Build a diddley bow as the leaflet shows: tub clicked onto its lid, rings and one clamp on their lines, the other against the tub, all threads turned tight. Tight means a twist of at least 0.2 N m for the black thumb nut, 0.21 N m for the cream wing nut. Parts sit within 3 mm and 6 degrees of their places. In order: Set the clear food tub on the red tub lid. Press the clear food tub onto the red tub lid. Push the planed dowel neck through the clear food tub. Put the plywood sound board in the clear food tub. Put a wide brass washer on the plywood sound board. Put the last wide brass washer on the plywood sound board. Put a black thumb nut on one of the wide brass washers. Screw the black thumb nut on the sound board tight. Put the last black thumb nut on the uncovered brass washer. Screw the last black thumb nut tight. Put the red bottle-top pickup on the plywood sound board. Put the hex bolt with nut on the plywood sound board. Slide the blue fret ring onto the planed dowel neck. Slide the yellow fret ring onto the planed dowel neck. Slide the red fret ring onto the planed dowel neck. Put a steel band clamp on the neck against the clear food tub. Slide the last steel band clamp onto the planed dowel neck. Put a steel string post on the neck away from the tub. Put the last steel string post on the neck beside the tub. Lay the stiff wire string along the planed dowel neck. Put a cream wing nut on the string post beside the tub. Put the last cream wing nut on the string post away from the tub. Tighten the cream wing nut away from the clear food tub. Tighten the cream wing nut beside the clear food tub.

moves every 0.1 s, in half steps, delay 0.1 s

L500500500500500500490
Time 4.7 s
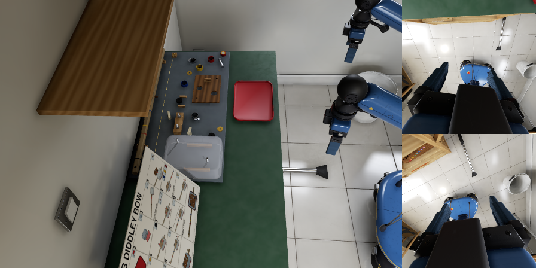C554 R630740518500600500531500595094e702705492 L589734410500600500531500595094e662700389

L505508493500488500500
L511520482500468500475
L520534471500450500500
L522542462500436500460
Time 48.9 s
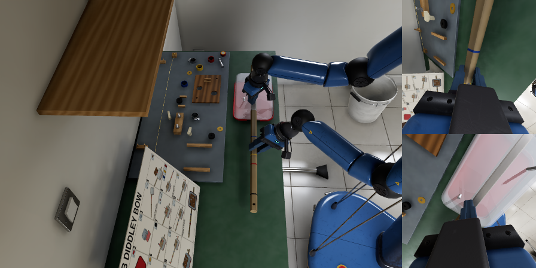C554 R532770486488598513576501565000e616709458 L529774434434575505575566493023e612717367

L501500530
L499500518
L500500514
L500500514
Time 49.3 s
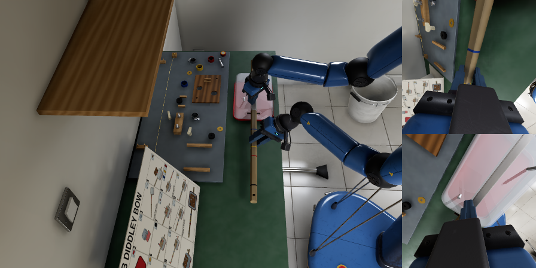C554 R532770486488598513576501565000e616709458 L530774440435575505575566493023e611716371

L500502510
hold
hold
hold
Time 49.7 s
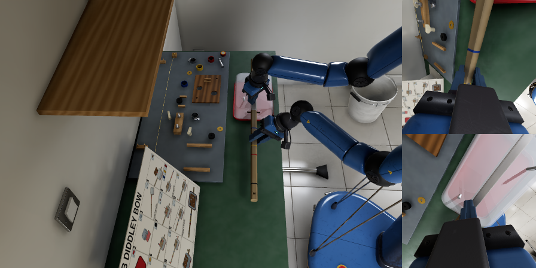C554 R532770486488598513576500565000e616709458 L530774441434575505575566493023e611716372

hold
hold
L497500507
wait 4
L497500507500502500500
hold
R502512500
R502490500 L499502506
R502464502500500498510
R511448517500496498507
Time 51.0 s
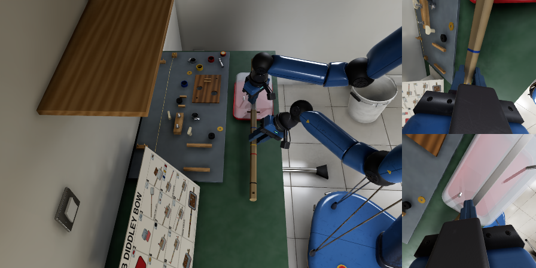C554 R532766486489599513576500565000e616709458 L530774442435575506575566493023e610716372

R526454534497492496511 L500500498498500498517
R546478562495488495500
R562502585493484493510
R570514596493480491500
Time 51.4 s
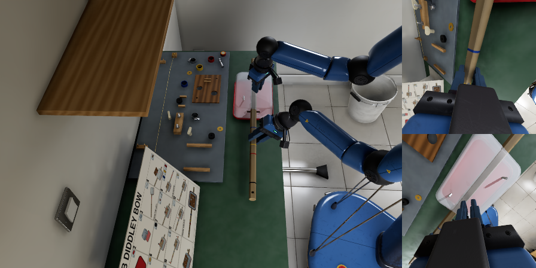C554 R542761499492599509570500571020e620710464 L530774442435576506576565493030e610715372

R570516598493480491508
R570514596492480489500
R567512591494480491505
R557510576495484493500
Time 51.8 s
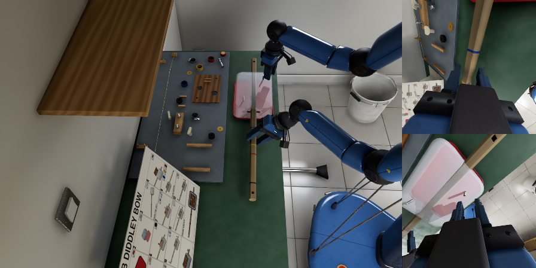C554 R557764520498600502558500581033e624709473 L530775442435576505576565492040e610715372

R544506558497488494500 L504496497
R523502533499494496500 L518480497
L530462497
R500498500 L530446497
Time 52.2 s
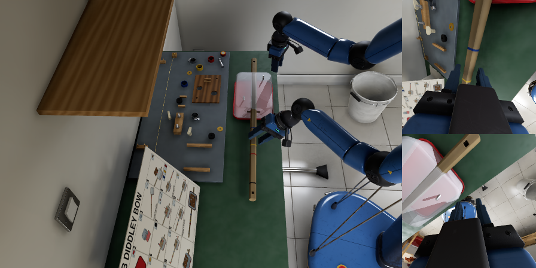C554 R563765529500600500553500585033e624708477 L532771442435576505576565492040e611716371

L524434496
L512432498
L504440499
L500464500
